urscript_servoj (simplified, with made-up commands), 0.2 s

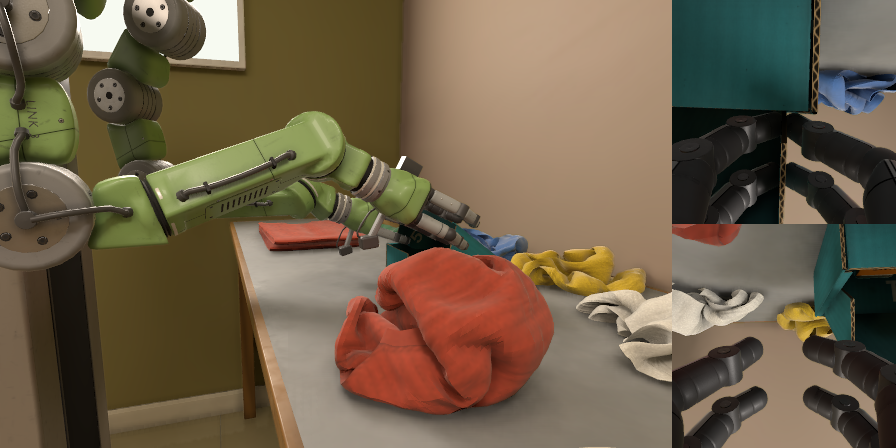R joints -12 -35 23 121 151 57 90, 500 -155 139, 88 0 -48, 0 100 0, 24, tips 18 -20 146, 18 20 146, -18 20 146, -18 -20 147. L joints -24 -34 36 92 -35 -39 -31, 546 96 92, 94 1 -34, -1 100 -1, 0, tips 18 6 146, 18 -7 146, -18 -7 146, -18 5 146. Torso joints 767. Base. Camera 148 -660 241, 30 94 -16, 95 -30 0
right: servoj([-0.2128, -0.6089, 0.3963, 2.1181, 2.6275, 0.9982, 1.5749])
right: rq_move(207)
right: set_thumb([0.018, -0.020, 0.146])
right: set_index([0.018, 0.020, 0.146])
right: set_middle([-0.018, 0.020, 0.146])
right: set_ring([-0.018, -0.020, 0.147])
left: servoj([-0.4216, -0.5990, 0.6207, 1.6071, -0.6123, -0.6785, -0.5326])
left: rq_move(255)
left: set_thumb([0.018, 0.006, 0.146])
left: set_index([0.018, -0.007, 0.146])
left: set_middle([-0.018, -0.007, 0.146])
left: set_ring([-0.018, 0.005, 0.146])
set_torso([0.767])
set_base([0.000, 0.000, 0.0000])

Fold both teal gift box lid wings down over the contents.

right: servoj([-0.2270, -0.5865, 0.5633, 2.1239, 2.5393, 1.4407, 1.3611])
right: set_index([0.018, 0.019, 0.146])
right: set_ring([-0.018, -0.019, 0.147])
left: servoj([-0.4218, -0.5976, 0.6176, 1.6076, -0.6192, -0.6758, -0.5257])
left: set_thumb([0.018, -0.019, 0.130])
left: set_index([0.018, 0.030, 0.121])
left: set_middle([-0.018, 0.028, 0.123])
left: set_ring([-0.018, -0.029, 0.121])
